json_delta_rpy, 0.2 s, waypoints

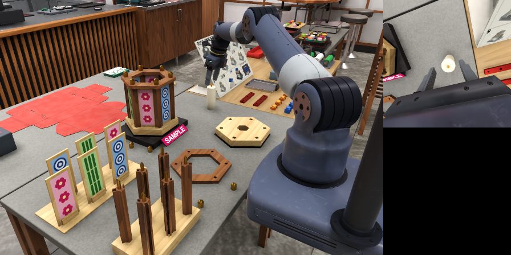R 602 -462 143, 21 0 -98, 0 -100 0, 60. Base. Camera -20 666 628, 47 -73 -49, -84 -54 -1

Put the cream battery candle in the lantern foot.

{"arm": {"position": {"x": -1.4, "y": -0.2, "z": -24.0}, "rotation": {"roll": 0.2, "pitch": -0.1, "yaw": -0.2}}}
